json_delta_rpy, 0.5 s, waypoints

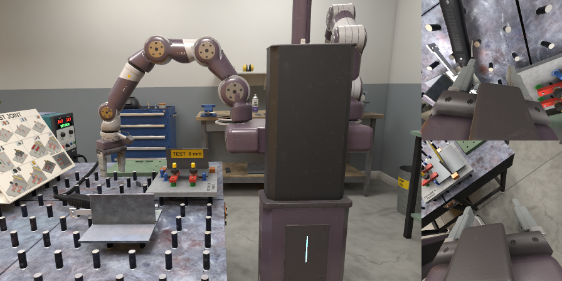R 414 -100 340, 33 62 -71, 88 -47 1, 80. L 71 636 170, 5 5 -100, 80 -60 1, 65. Base. Camera -942 260 481, 98 1 -19, 1 -100 -2

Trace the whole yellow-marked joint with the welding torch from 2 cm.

{"right": {"position": {"x": -0.1, "y": -0.3, "z": 0.0}}, "left": {"position": {"x": -55.8, "y": 84.3, "z": -39.3}, "rotation": {"roll": 0.4, "pitch": -1.2, "yaw": 12.4}}}
